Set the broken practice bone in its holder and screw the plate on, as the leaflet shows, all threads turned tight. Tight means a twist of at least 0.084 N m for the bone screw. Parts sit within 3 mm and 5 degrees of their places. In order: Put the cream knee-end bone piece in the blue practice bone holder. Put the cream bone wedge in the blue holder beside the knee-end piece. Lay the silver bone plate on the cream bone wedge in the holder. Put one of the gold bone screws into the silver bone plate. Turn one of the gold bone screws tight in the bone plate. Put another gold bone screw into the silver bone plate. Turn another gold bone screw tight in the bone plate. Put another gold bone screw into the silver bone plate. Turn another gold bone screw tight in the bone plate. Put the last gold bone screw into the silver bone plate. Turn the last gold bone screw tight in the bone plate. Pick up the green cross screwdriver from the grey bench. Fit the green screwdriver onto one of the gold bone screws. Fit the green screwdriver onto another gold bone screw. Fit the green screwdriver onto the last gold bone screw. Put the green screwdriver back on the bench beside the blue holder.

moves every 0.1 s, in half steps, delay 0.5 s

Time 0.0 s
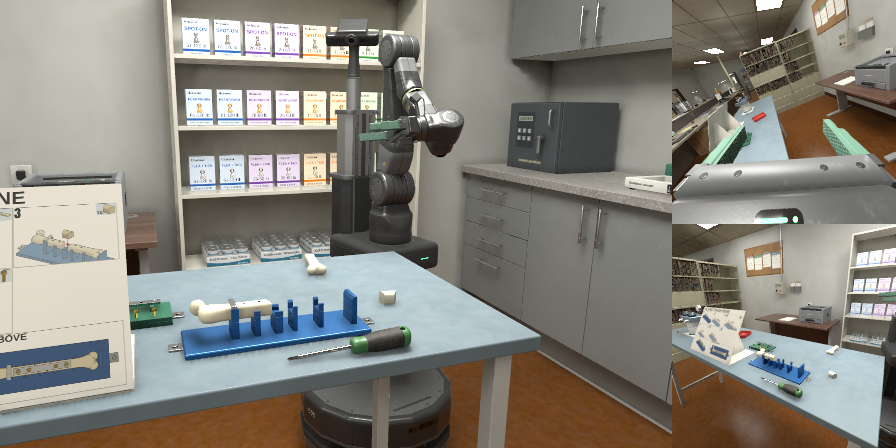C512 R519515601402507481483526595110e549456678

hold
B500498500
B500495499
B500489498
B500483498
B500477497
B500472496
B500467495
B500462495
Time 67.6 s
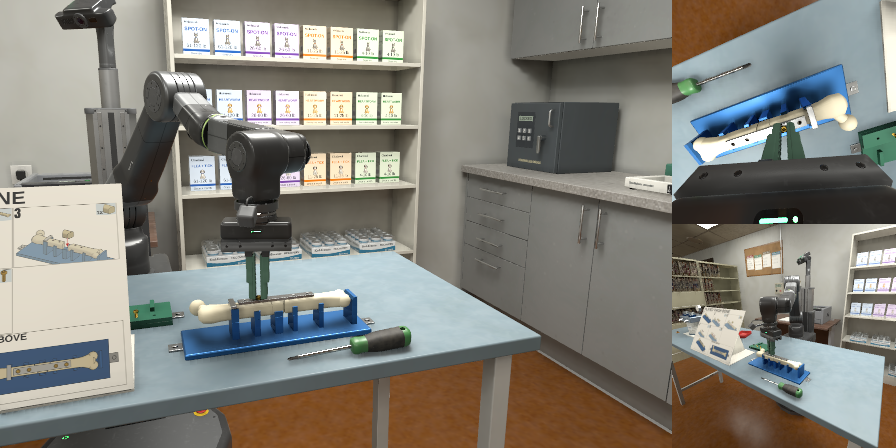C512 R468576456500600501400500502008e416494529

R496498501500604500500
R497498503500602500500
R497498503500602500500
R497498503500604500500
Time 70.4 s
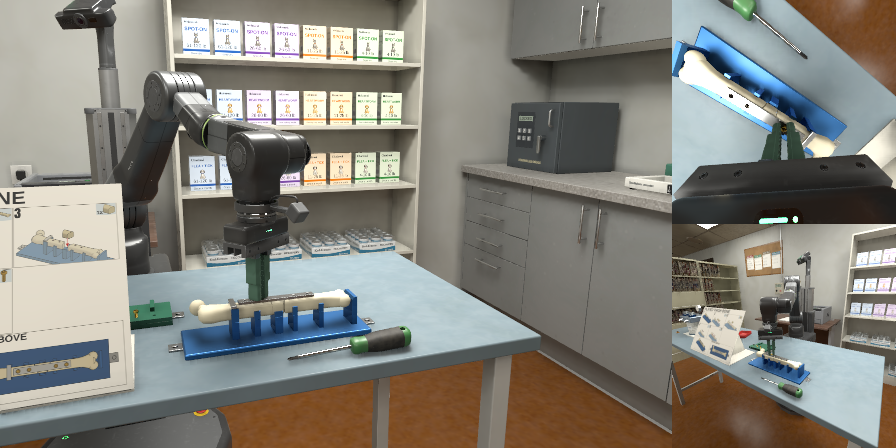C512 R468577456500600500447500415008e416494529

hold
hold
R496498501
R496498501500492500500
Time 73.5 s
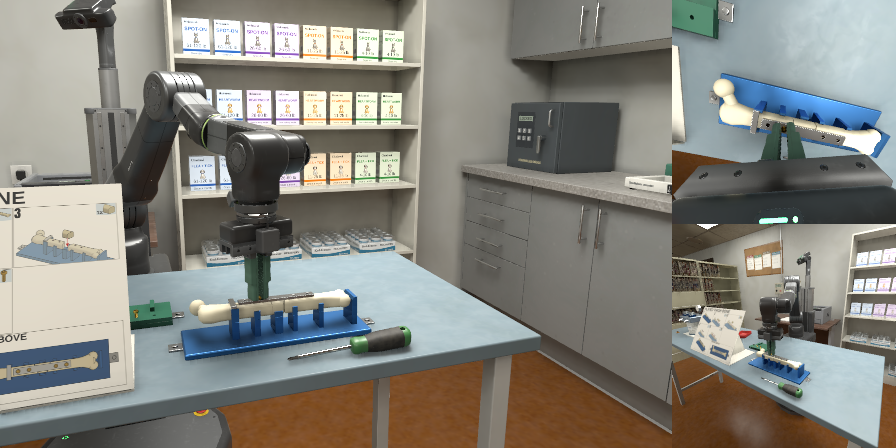C512 R468577456499600500579500561008e416494529

R498498500500606500500
R498498500500604500500
R498498500500604500500
R496498501500606500500
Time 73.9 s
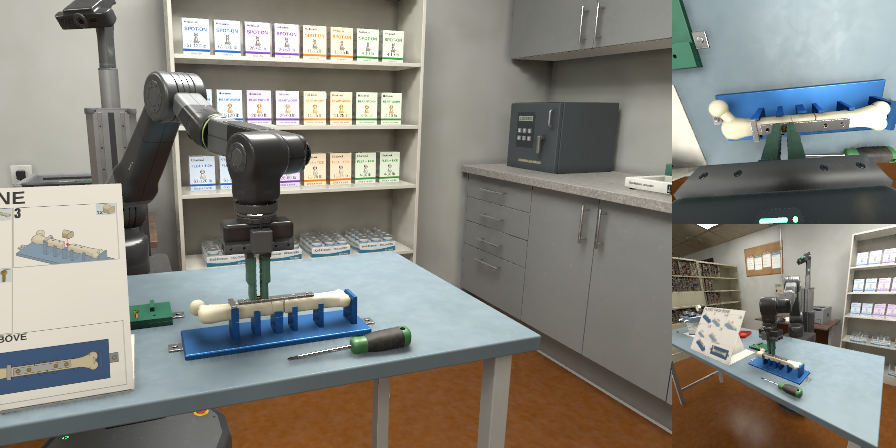C512 R468577456500600500599500514008e416494529

R496498501500606500500
R496498501500604500500
R496498501500604500500
R496498501500606500500
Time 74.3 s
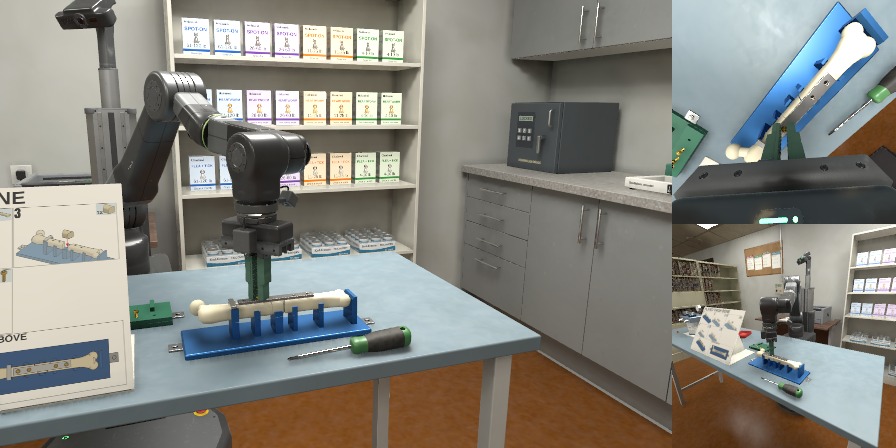C512 R468577456500600500579500439008e416494529

R497498503500606500500
R498498502500598500510
R498496502500562500505
hold
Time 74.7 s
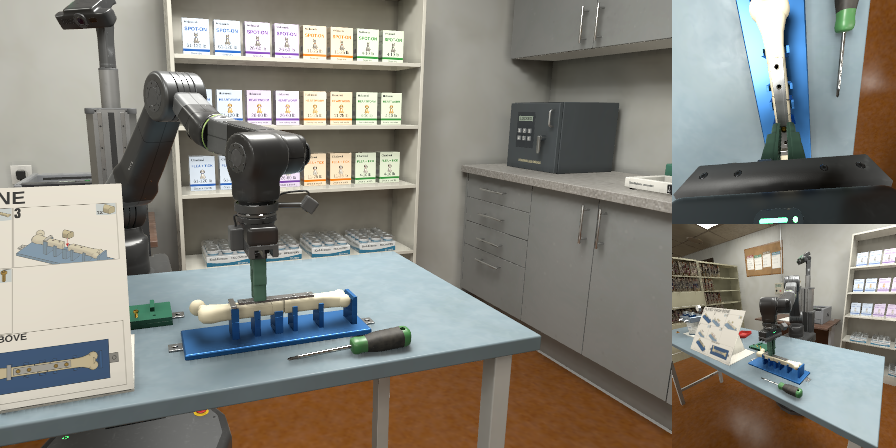C512 R468577456500600500512500401009e416494529

R498498500500504500500
hold
hold
hold
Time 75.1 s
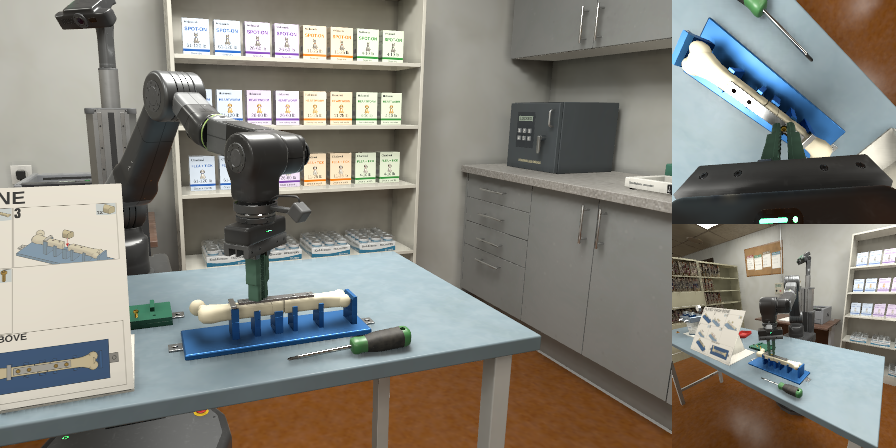C512 R468577456500600500451500413009e416494529

hold
R497480503498492500500
R493464504498482500500
R481454506500468500500
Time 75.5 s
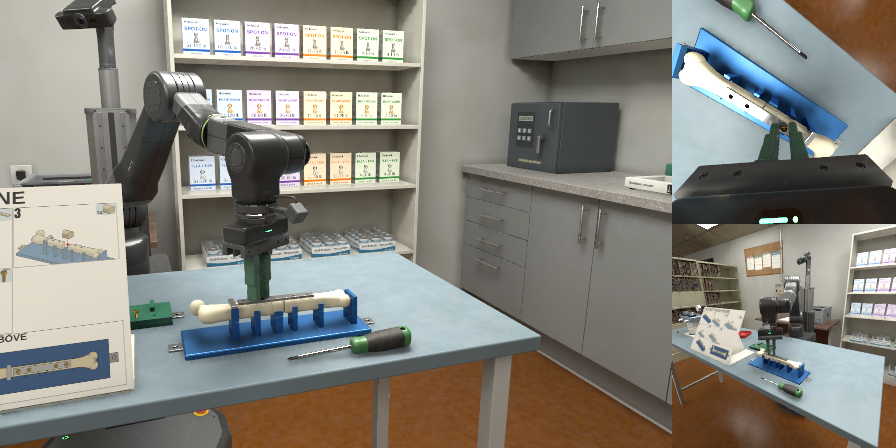C512 R468577456500600500447500415014e416494529

R465452507500454500500
R447458511500444500500
R433466514500438500503
R425478514500436500500
R424488516500436500500
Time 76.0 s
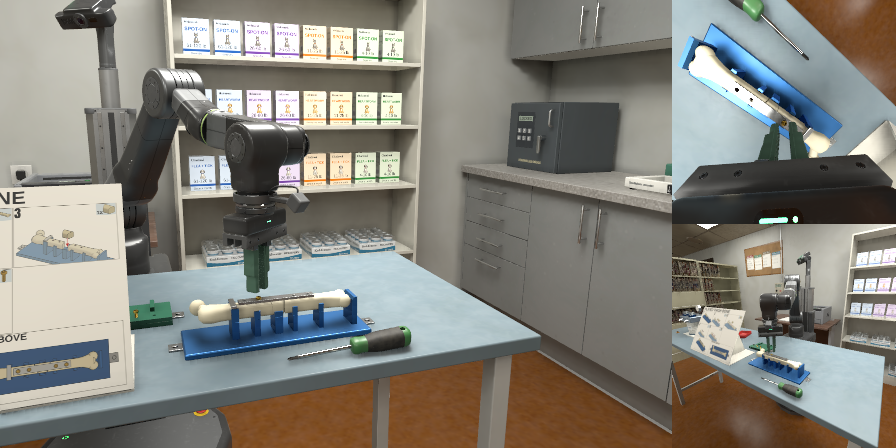C512 R466571456500600500459500409014e414491530

R424496516500436500500
R424500516500436500500
R424506516500436502500
R426512518500436502500
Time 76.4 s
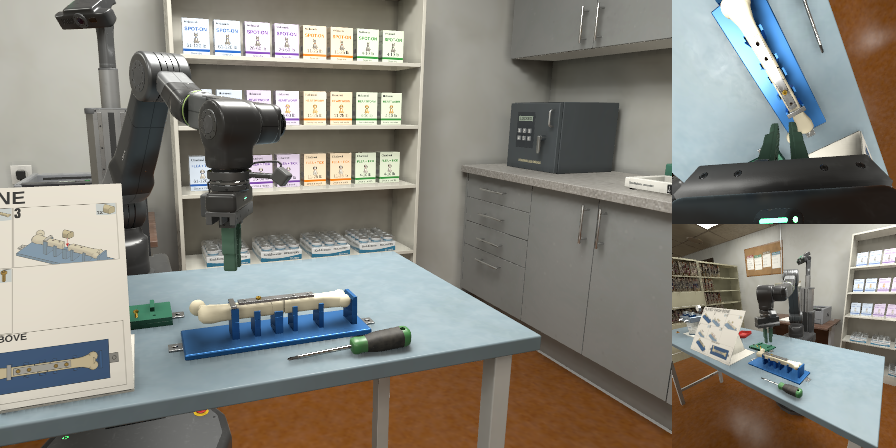C512 R453564459500600499503499400014e405482535

R428520515500436500500
R428526515500436500500
R432532515500436502503
R437540513500438502500
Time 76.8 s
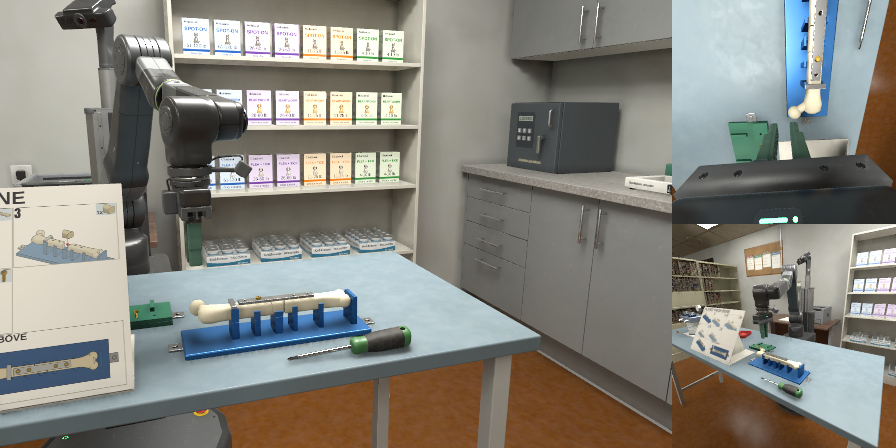C512 R436564462500600499550500413017e395474539

R449548511500438500500
R459552511500442500500
R475550507500450500503
R487544505500462500500
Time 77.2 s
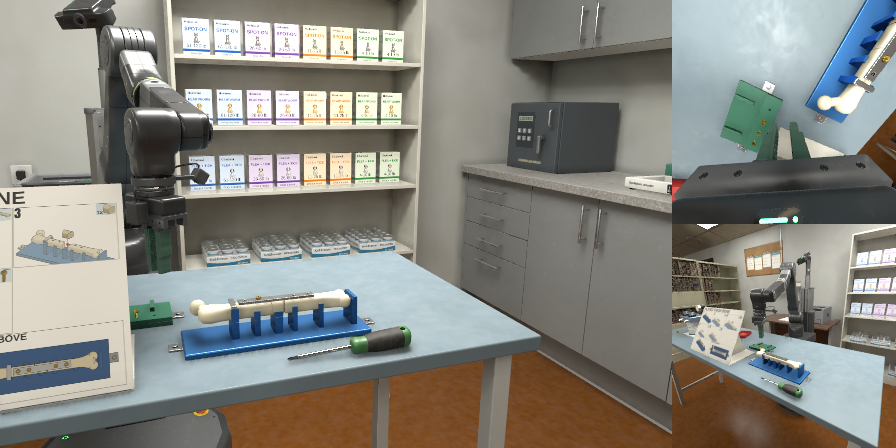C512 R421570465500600500585500447017e388470542

R494536501500478500500
R498526502
R500514502
hold
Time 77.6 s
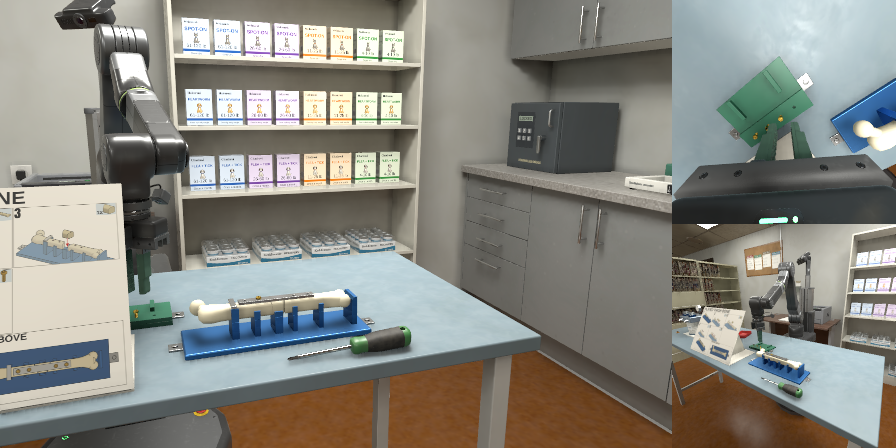C512 R412581467500600500599500487020e386471540

hold
hold
hold
hold
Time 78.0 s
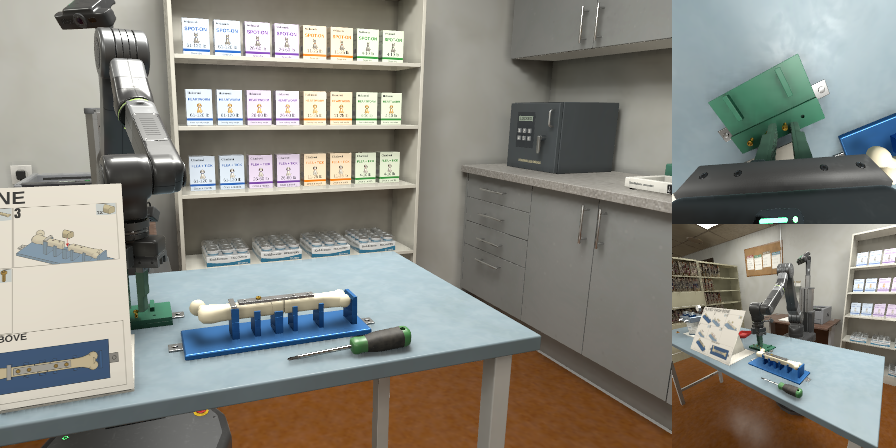C512 R412588467500600500600500497020e388473537

hold
hold
R500500502
hold
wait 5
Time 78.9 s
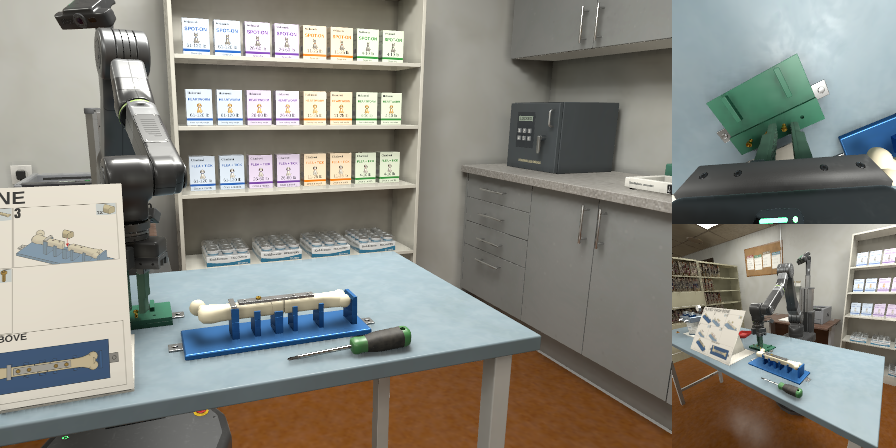C512 R412588467500600500600500497020e388473537

R498498500500500500481
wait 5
R499490504500496500500
R497476507500492500500
R493462514498478500500
R491456526500460500500
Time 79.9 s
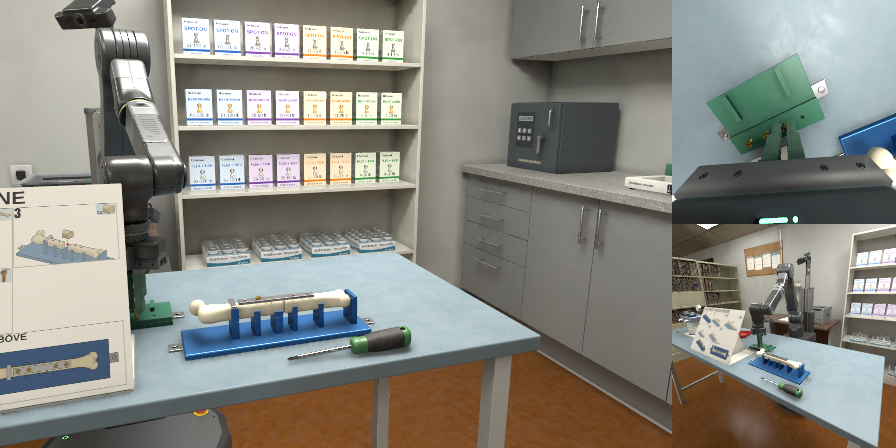C512 R412588467500600500600500497008e388473537

R497454533500448500500
R509452535500442502500
R525450531500438502500
R540454524500436500500
R551462518502436500500
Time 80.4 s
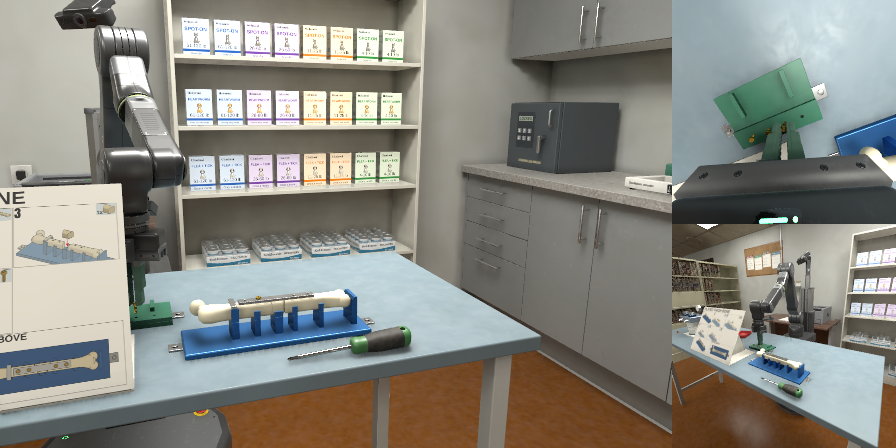C512 R411582469500600499600500509008e385469542

R556470513502436500500
R561474507500436500500
R562478503500436500500
R562482501500436500500
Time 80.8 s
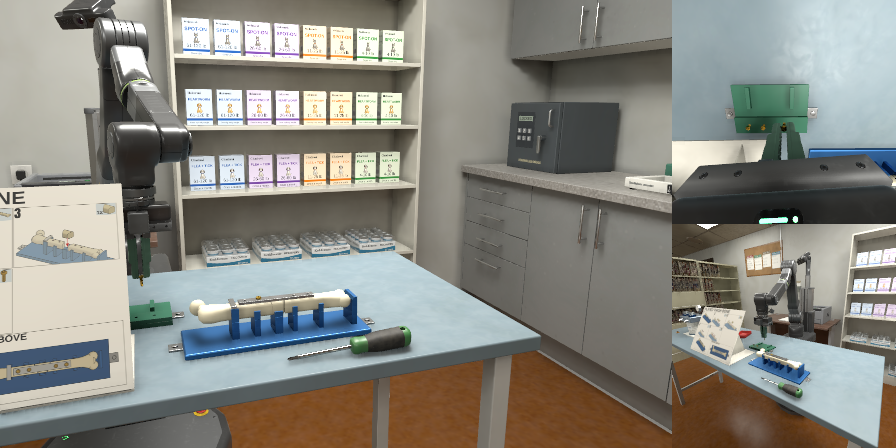C512 R415571476499600499586501552008e383465550

R563484499500436498500
R565488496500436498500
R564490493500436500500
R563492491500436500500
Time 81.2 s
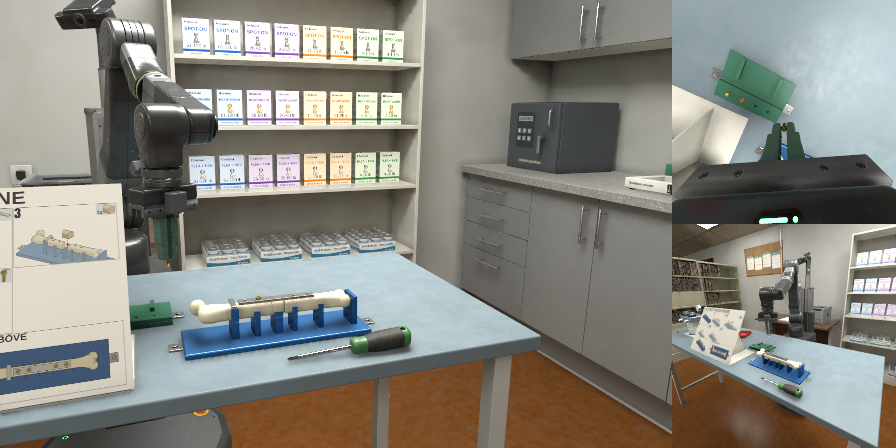C512 R428565478499600500551500586008e388467551

R563494489500438500500
R563496489500436498500
R562498485500436498500
R560500483500436500500
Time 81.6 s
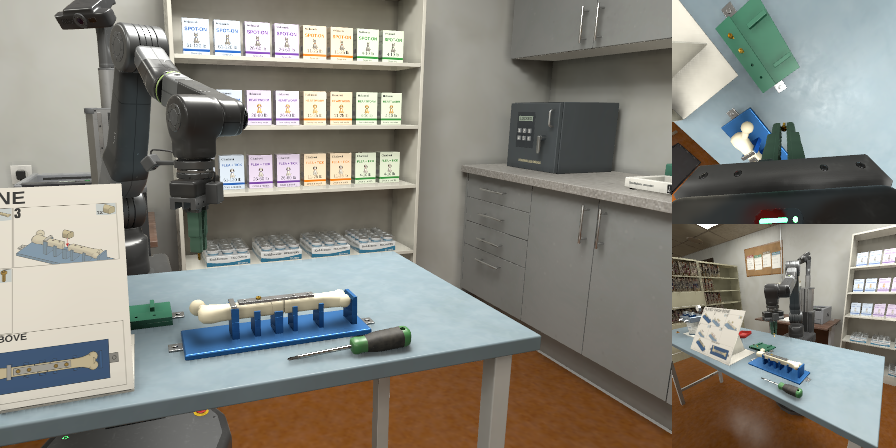C512 R440562477500600500510500599008e393469549

R559504481500436500500
R559506477500436498500
R558508473500436498500
R553512472500438500500
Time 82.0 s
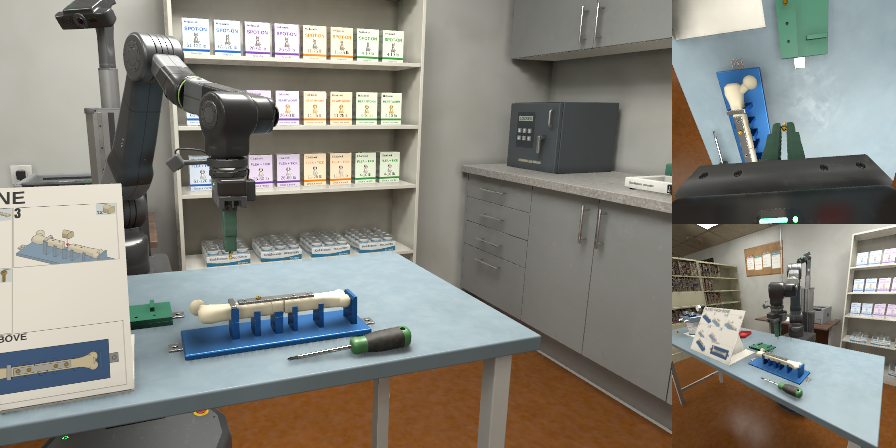C512 R456561474499600500457500590008e404476544

R549516469500440500500
R540516469500446498500
R529516471500454498500
R516516480500468500500
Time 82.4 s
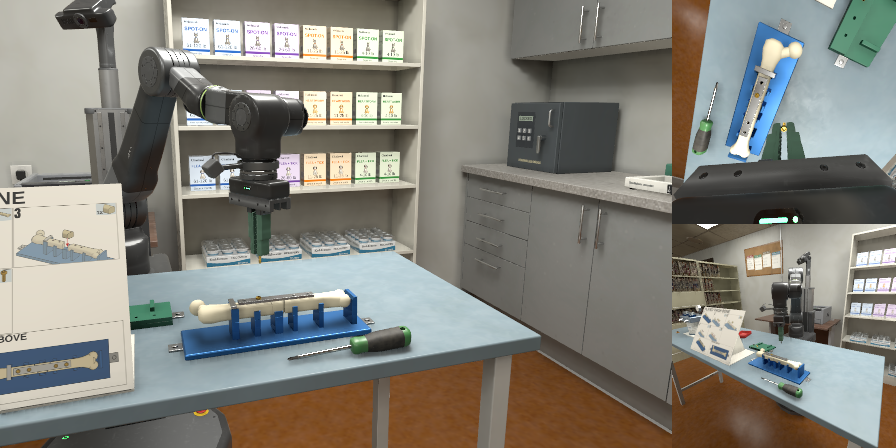C512 R470562469499600500419500559008e414485539

R506520491500486500500
R500518498
R496508501500500498500
hold
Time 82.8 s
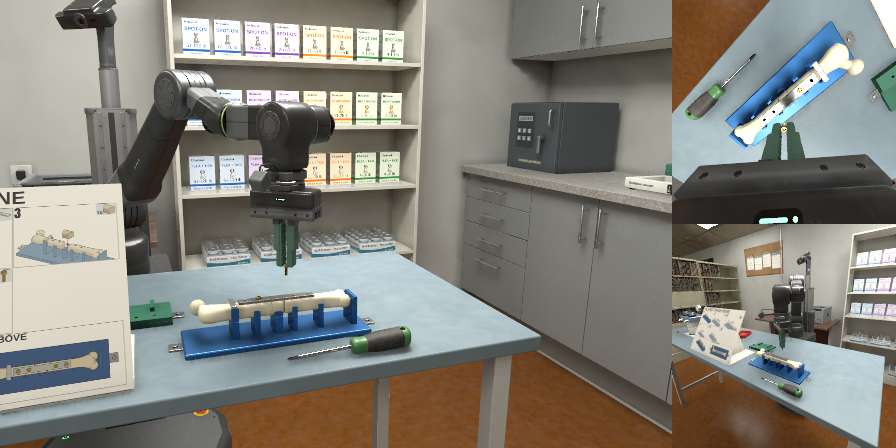C512 R480566463499600500402499520008e422496533

hold
hold
hold
hold
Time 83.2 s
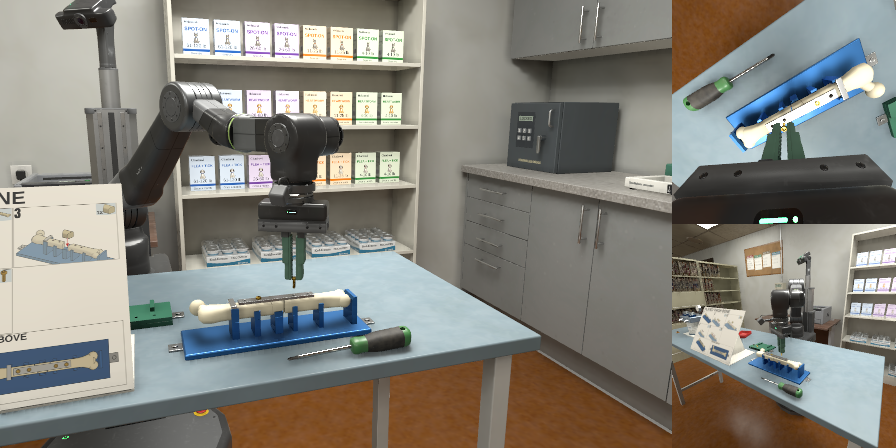C512 R482570461499600500400499510008e423499531

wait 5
R496504501494500501500
R495510503488500501500
R497510503
R498508502
R498508500
hold
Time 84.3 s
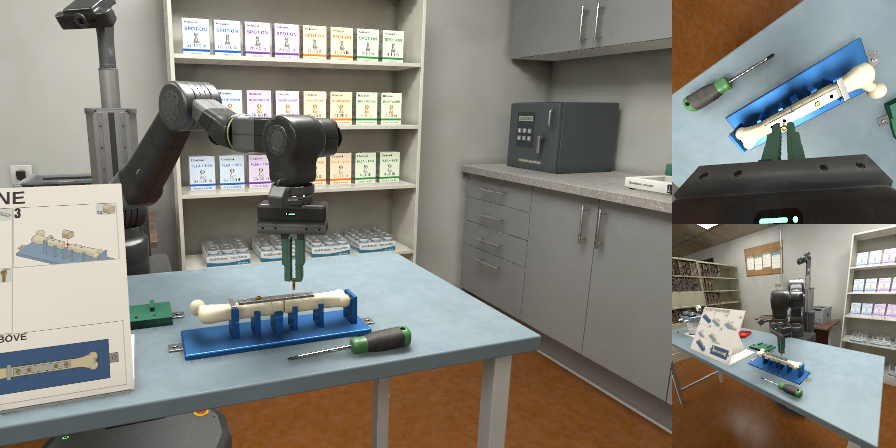C512 R482570461500600500400500510008e423499531

hold
hold
R498502502
R498506502
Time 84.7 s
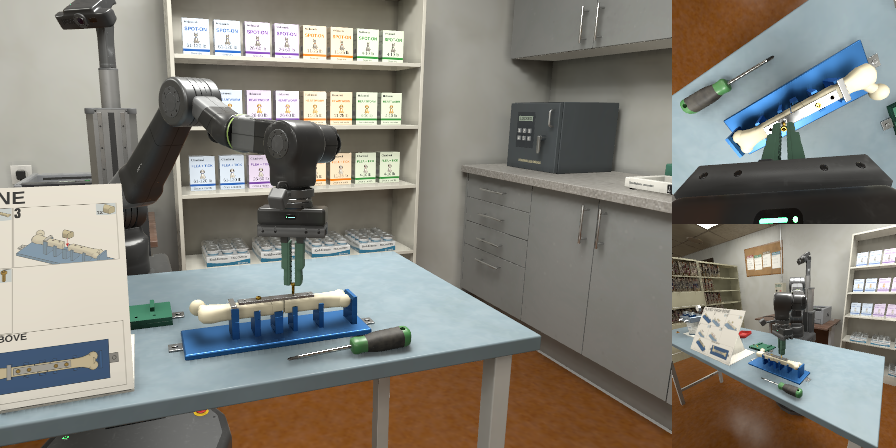C512 R482573461499600495400500510008e423497533

hold
hold
hold
R496504501
R496508501
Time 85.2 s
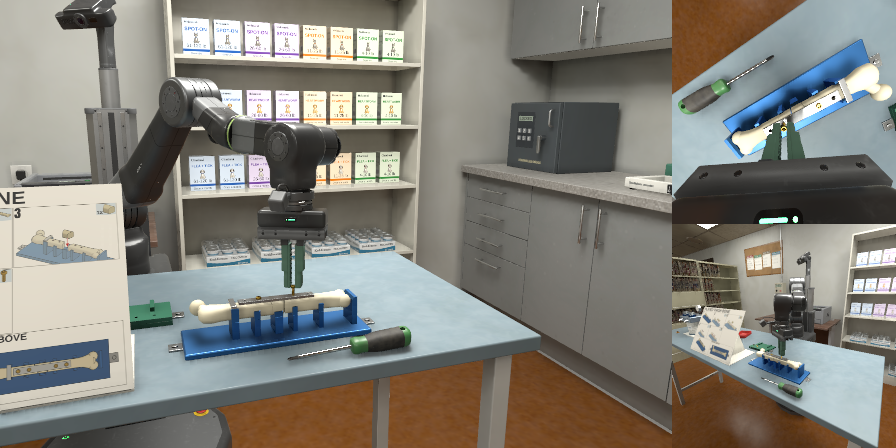C512 R482574461500600495400500510008e423497533

hold
hold
R498502500500500502511
hold
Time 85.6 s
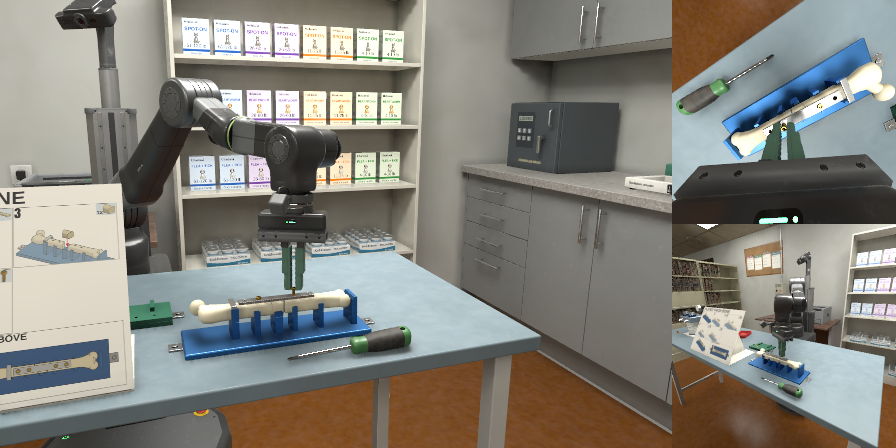C512 R482575461500600495400500510008e423497533

R498502500500500500500
hold
hold
R497496503
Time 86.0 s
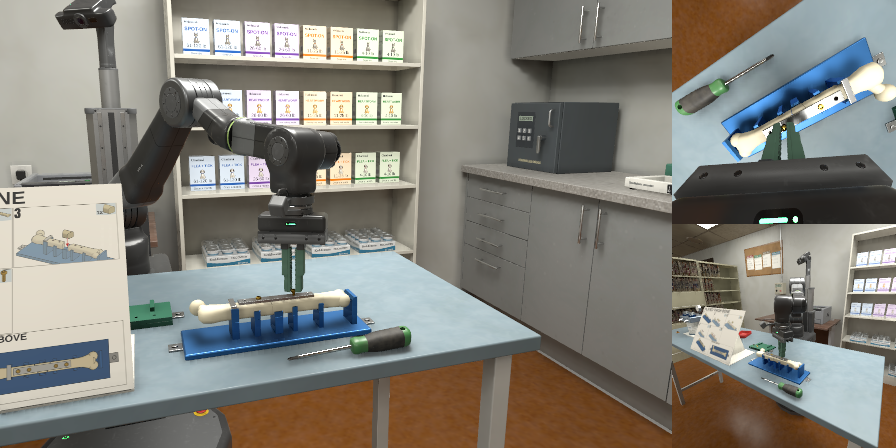C512 R482575461500600495400500509008e423497533

R497490503502500500500
R498480502504502499500
R498482500506504499500
R496494499506504499500
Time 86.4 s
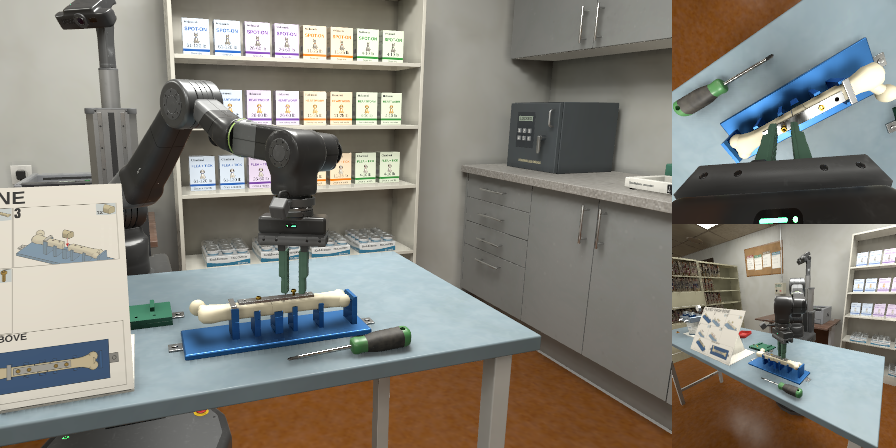C512 R482576461499600495400500509019e423498533

R496502499506502499500
hold
hold
hold
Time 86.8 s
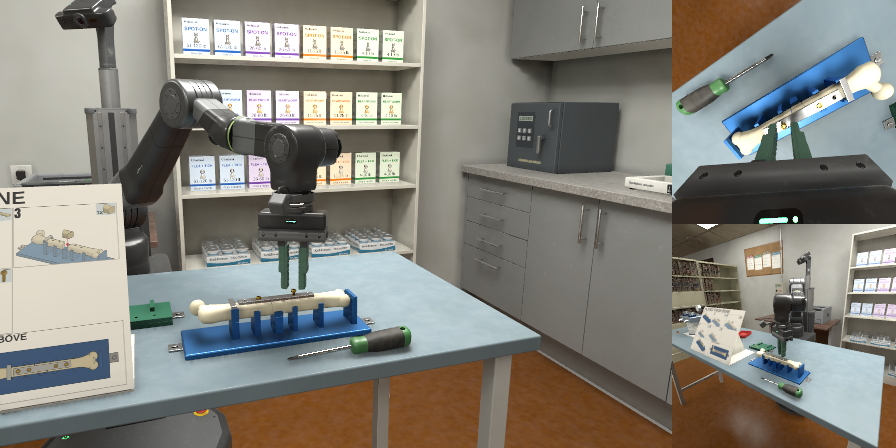C512 R482573461499600497401500511019e423498532

hold
hold
hold
R498502500
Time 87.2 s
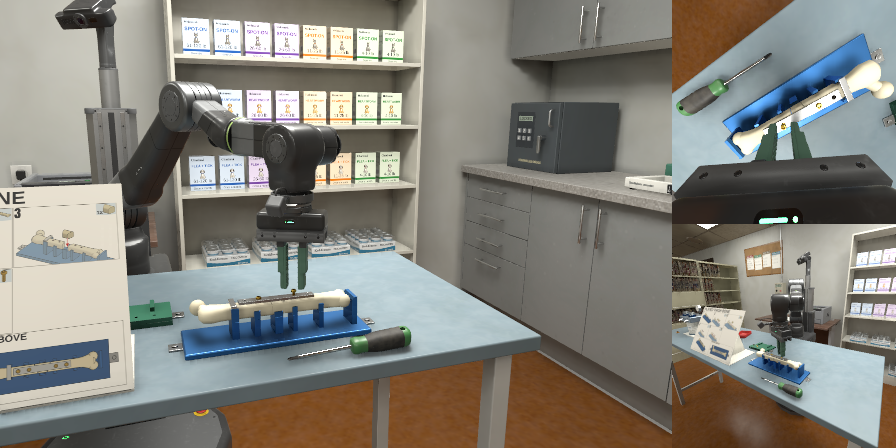C512 R482574461500600500401500512019e423499531

R500508500500502500482
hold
hold
R497498503
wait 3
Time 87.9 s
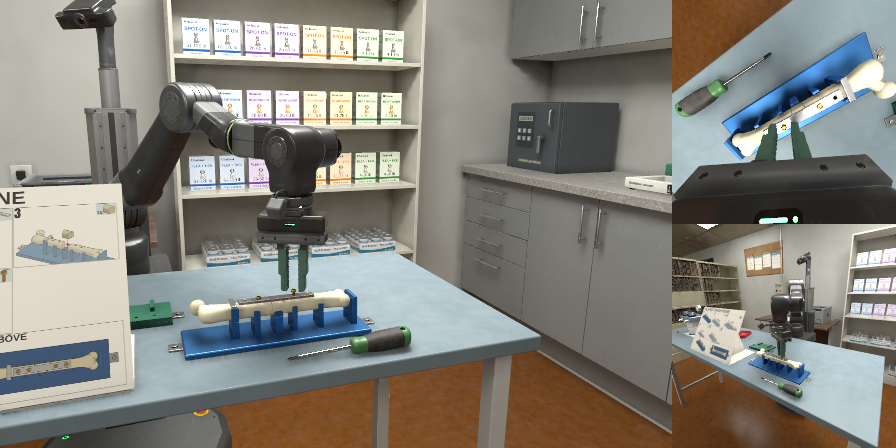C512 R482575461500600500401500513008e424500531

R498498500500542500500
R498498500500586500500
R498498500500602500500
R498498502500602500500
R498498502500602500500
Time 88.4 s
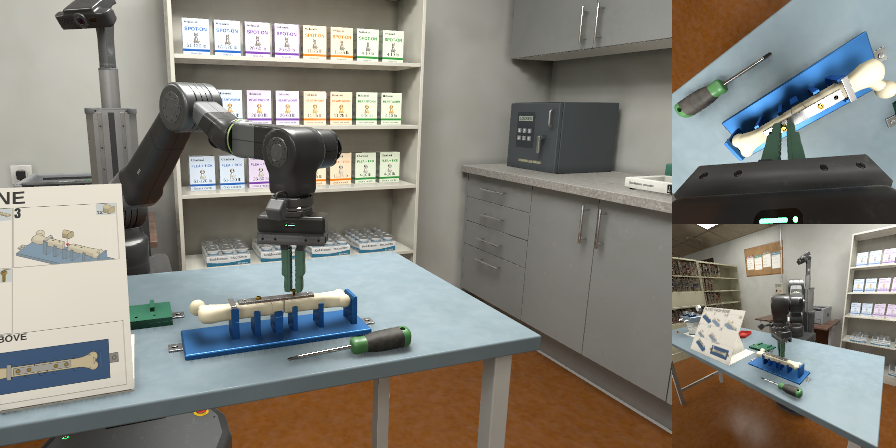C512 R482575461500600500401500513008e424499531

R498498502500602500500
R498498500500604498500
R498498500500604498500
R498498500500602500500
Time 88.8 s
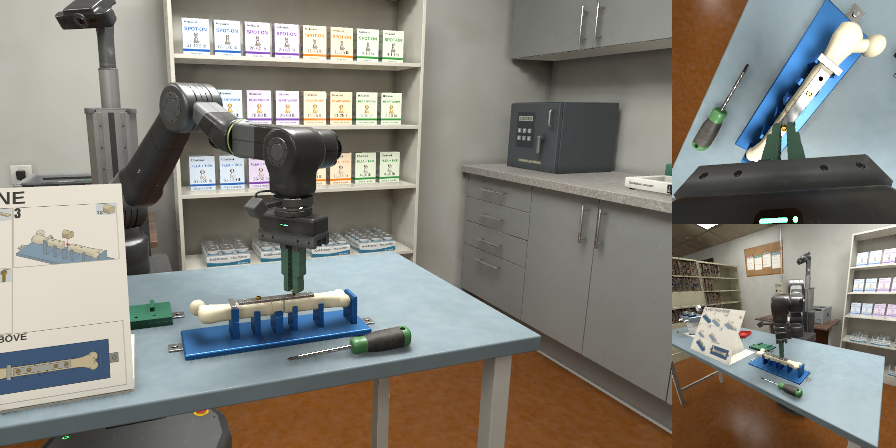C512 R482575461500600500420500560008e424500531

R498498500500602500500
R498498500500604498500
R498498500500604498500
R498498500500602500500
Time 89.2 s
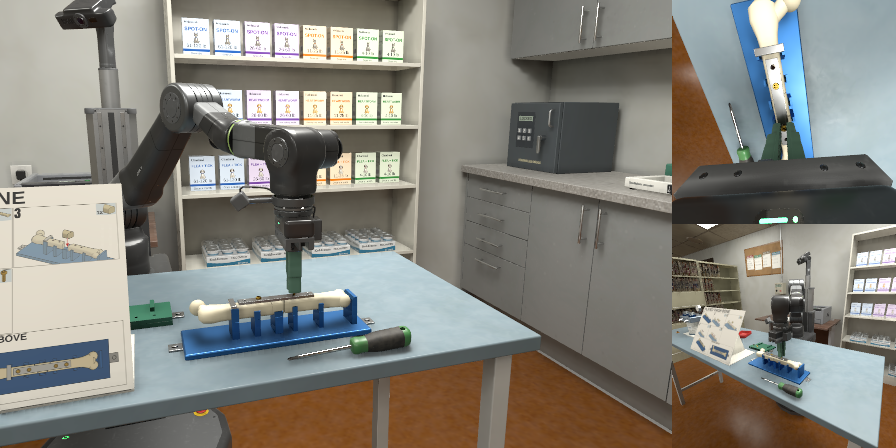C512 R482575461500600500485500599008e424500531

R498498502500602500500
R498498502500602500500
R498498502500602498500
R498498500500604498500
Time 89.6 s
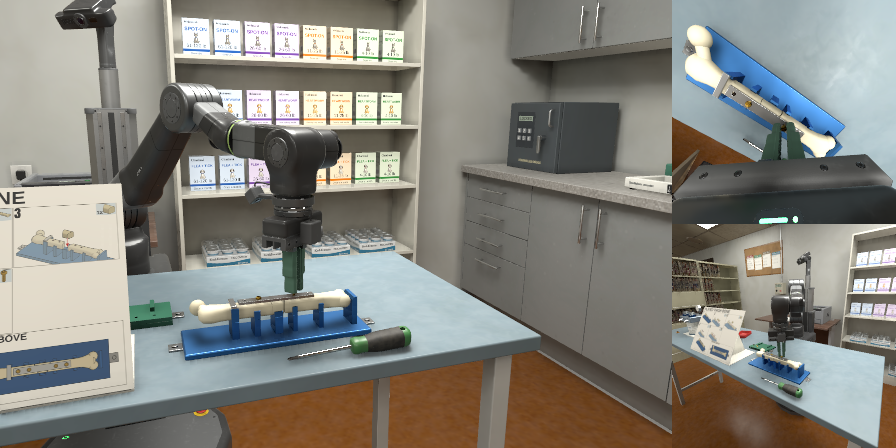C512 R482575461500600500567500575008e424500531

R496498501500604498500
R498498500500602500500
R498498500500602500500
R498498500498604500500
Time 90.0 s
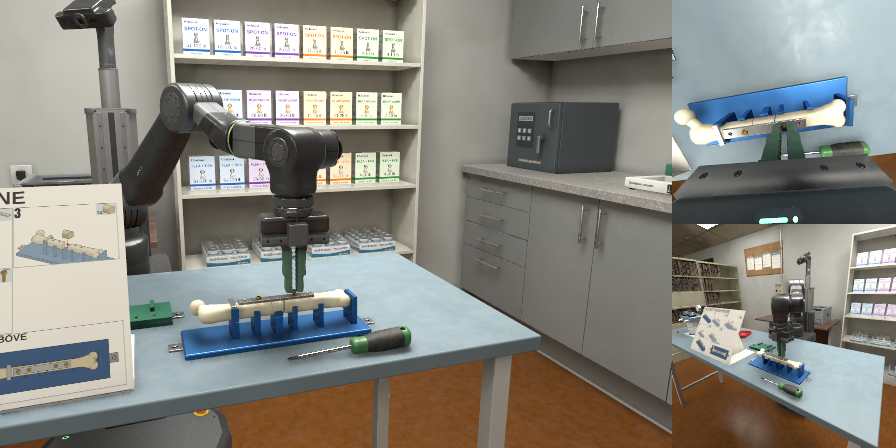C512 R482575461499600500600501507008e424500531

R498498500498604498500
R498498500500602498500
R496498501500602498500
R496498501500604500500
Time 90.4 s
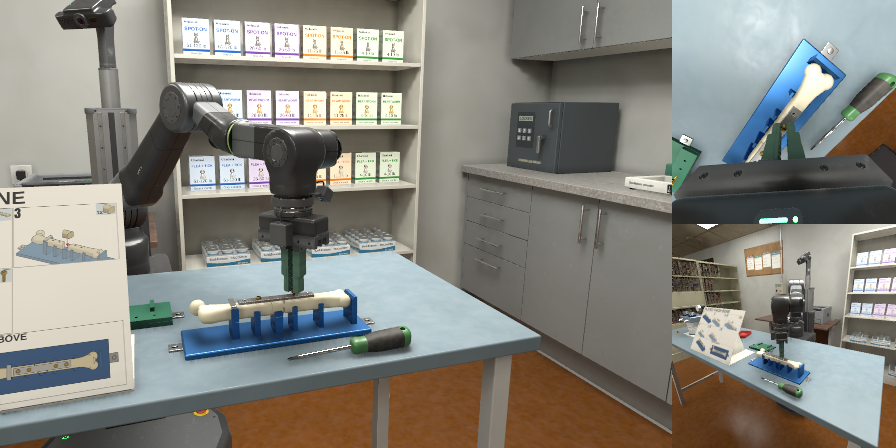C512 R482575461499600500576501435008e424500531

R496498501500596500510
R498498500500560500505
hold
hold
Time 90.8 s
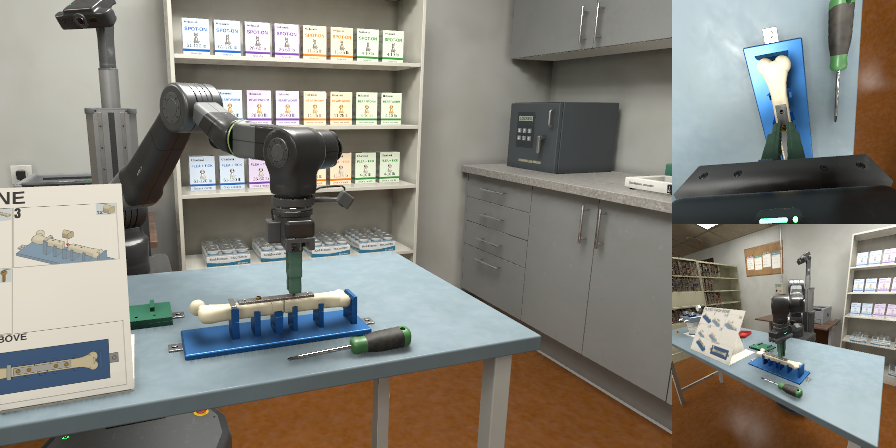C512 R482575461500600500508500400008e424499531

hold
hold
hold
hold
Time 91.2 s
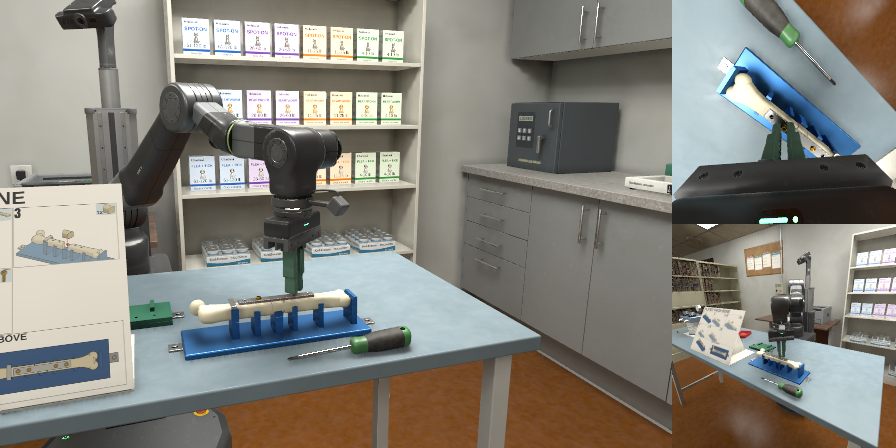C512 R482575461500600500453500412008e424500531

hold
hold
R497498503500458500500
R497498503500414500500
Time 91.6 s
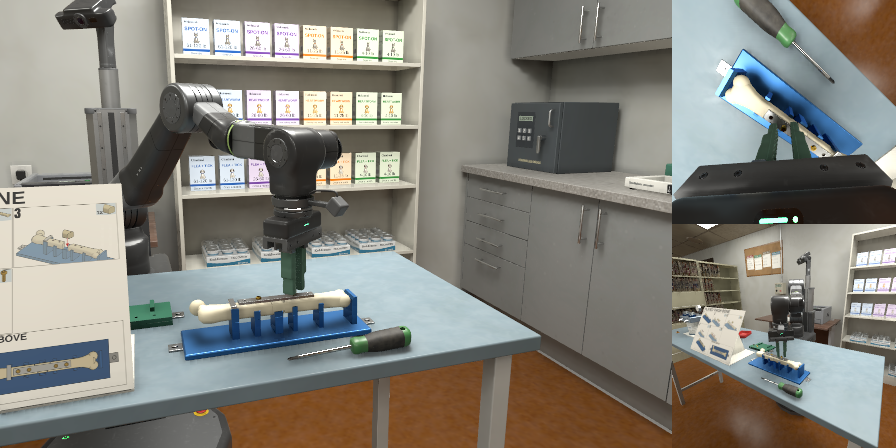C512 R482575461500600500454500411013e424500531

R498498500500398500500
R498498500500396500500
R498498500500396500500
R496496501500398500500
R496498501500398500500
